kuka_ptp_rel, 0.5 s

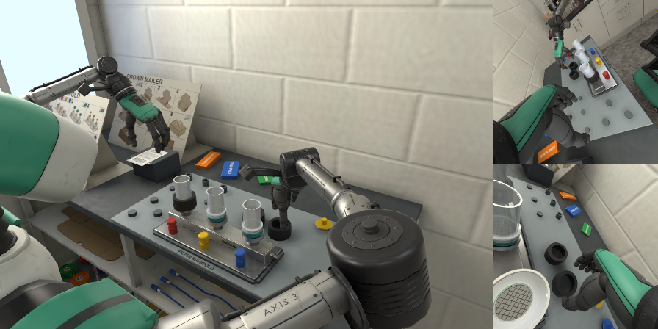R joints 116 37 -109 89 99 -45 9, 602 -72 66, 0 0 -100, 75 66 0, 69, tips 15 5 125, 21 89 125, 4 89 125, -12 90 122, -28 92 108. L joints 124 62 -102 75 132 -86 -63, 530 316 186, 1 0 -100, -20 98 0, 70, tips 15 -4 125, 21 -89 125, 4 -90 126, -13 -90 122, -27 -90 109. Torso joints 220. Base. Camera -6 -434 564, 71 54 -45, 59 -80 -2

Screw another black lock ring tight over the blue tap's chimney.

R: PTP_REL {A1 -0.96, A2 0.07, A3 -0.42, A4 0.34, A5 -1.10, A6 1.07, A7 0.53}
R: GRIP(69.4)
L: PTP_REL {A1 -0.03, A2 -0.10, A3 0.00, A4 -0.25, A5 0.03, A6 -0.08, A7 -0.12}
L: GRIP(69.7)
